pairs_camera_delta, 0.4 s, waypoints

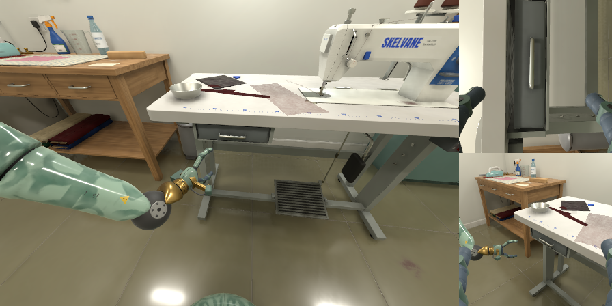R 320 -66 5, -67 -40 62, 73 -45 51, 83, tips 0 -49 96, 0 49 97. L -51 26 404, 52 -44 73, -6 83 55, 68, tips 0 40 97, 0 -39 97. Camera 308, 0 -78 -62

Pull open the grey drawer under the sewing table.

R: position x=+0 y=+0 z=+0 rotation rx=+0.0 ry=+0.0 rz=+0.0 | L: position x=+13 y=-25 z=+35 rotation rx=-0.1 ry=+0.0 rz=+0.0 grip=-23 thumb thumb_x=+0 thumb_y=-9 thumb_z=+0 index index_x=+0 index_y=+16 index_z=+0
